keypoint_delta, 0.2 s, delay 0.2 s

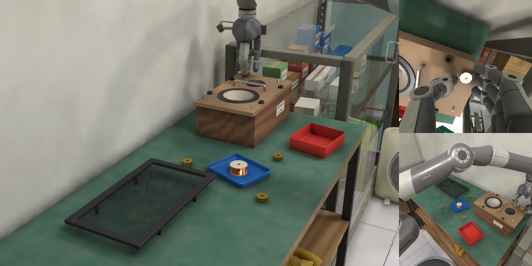R 157 527 1718, 1 100 3, 23 -3 97, 33, tips 0 -29 175, 30 27 178, 0 28 178, -30 26 178. Base. Camera 683, 0 41 91, 100 1 0

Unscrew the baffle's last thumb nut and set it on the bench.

R496500503468501520543501473t500500500i500500500m500501500r500500500 B500500500
